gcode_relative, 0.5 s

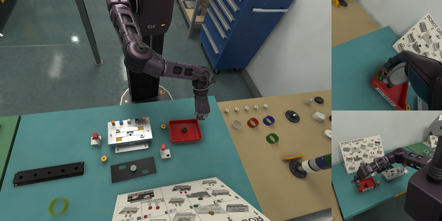R 558 72 92, 1 0 -100, 100 -10 1, 7, tips 13 30 104, 20 49 105, 5 51 105, -8 33 49, -18 33 44. Base. Camera 831 -291 749, -45 28 -85, 37 92 10

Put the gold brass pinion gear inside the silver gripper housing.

G91 G1 X-8.3 Y-118.8 Z16.4 A0.0 B0.0 C0.3 S0.0
M100 (ring) 0.1 0.9 -0.9
